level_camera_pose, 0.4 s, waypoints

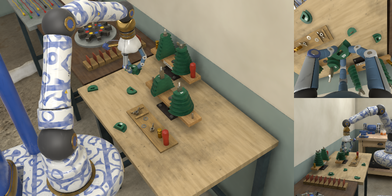R -144 870 1168, 0 100 1, 39 -1 92, 32, tips 0 -24 146, 20 12 146, -21 13 146. Base. Camera 1040, -7 67 74, 100 10 0
R464717542500600501539499592032t500500500i500500500m500500500 B500500500

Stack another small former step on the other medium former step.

R477708540500600500479500598018t500512495i485491492m515490493
